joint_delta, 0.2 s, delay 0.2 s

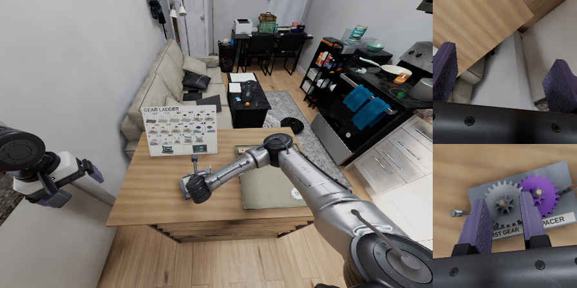R joints 64 38 -93 113 19 -89 -78, 530 -174 135, 66 -24 -71, -34 -94 0, 31. L joints 96 29 -86 85 95 -97 56, 585 137 376, 0 0 -100, 0 100 0, 94. Torso joints 465. Base. Head -40 50. Camera 219 -49 750, 49 -41 -77, -64 -77 0

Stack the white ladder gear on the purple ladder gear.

R488572483613482445547518 L499500499501499501500500 T501 E500500
